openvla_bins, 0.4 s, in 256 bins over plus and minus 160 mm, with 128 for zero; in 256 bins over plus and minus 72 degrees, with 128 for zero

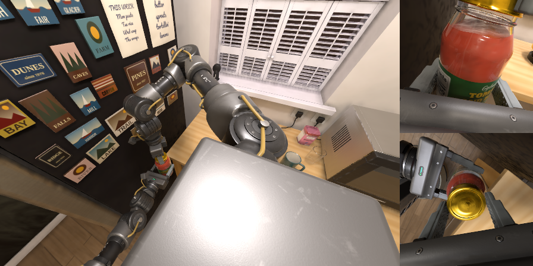R -191 113 648, 0 68 74, -35 -69 64, 59. L -188 174 728, 29 -61 74, 96 21 -20, 74. Camera 730, 0 -68 -73

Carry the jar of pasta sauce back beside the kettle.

128 128 128 128 128 128 115 128 128 128 128 128 128 232
